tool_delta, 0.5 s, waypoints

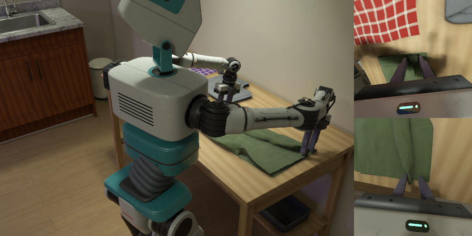R 537 944 1247, -12 99 -8, 84 14 53, 39. L 201 938 1543, -17 98 -11, 82 21 53, 42. Base. Camera 1771, -1 53 85, 100 2 0

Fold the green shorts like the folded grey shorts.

R500505498500500500500 L500505499500500500500 B500500500
